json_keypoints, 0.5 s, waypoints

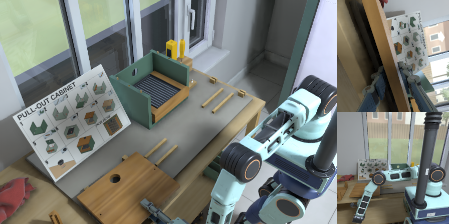R 336 502 37, 100 -6 0, 0 -1 100, 29. Base. Camera -153 956 1119, 47 -56 -68, -76 -64 0
{"arm": {"points": [216.5, 509.1, 37.4, 336.2, 502.7, 12.5, 336.3, 502.0, 61.7]}, "base": [0.0, 0.0, 0.000]}

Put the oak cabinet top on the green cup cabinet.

{"arm": {"points": [216.9, 509.0, 37.2, 336.7, 502.3, 26.8, 336.8, 502.1, 47.0]}}
